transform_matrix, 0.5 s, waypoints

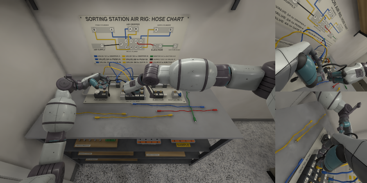R 632 30 141, 48 -7 -87, 0 100 -8, 0, tips 19 48 152, 34 72 156, 9 62 151. L 649 181 196, -25 -93 -27, -97 26 0, 0, tips 24 -47 134, 28 -65 136, 9 -56 79. Base. Head 0 45. Camera 117 0 666, 71 0 -71, 0 -100 0
right matrix: -0.875 0.005 0.485 0.632 -0.036 0.997 -0.074 0.030 -0.483 -0.082 -0.872 0.141; gripper: 0.000; thumb: 0.019 0.048 0.152; index: 0.034 0.072 0.156; middle: 0.009 0.062 0.151
left matrix: -0.068 -0.966 -0.248 0.649 -0.260 0.257 -0.931 0.181 0.963 0.001 -0.269 0.196; gripper: 0.000; thumb: 0.024 -0.047 0.134; index: 0.028 -0.065 0.136; middle: 0.009 -0.056 0.079
base: 0.000 0.000 0.000
head: -0.001 0.785

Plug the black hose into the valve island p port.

right matrix: -0.950 0.000 0.313 0.689 0.061 0.981 0.186 0.098 -0.307 0.196 -0.931 0.138; thumb: 0.024 0.070 0.144; index: 0.031 0.056 0.150; middle: 0.008 0.058 0.150
left matrix: -0.256 -0.911 -0.323 0.709 -0.123 0.362 -0.924 0.235 0.959 -0.197 -0.205 0.222; thumb: 0.028 -0.071 0.119; index: 0.033 -0.043 0.120
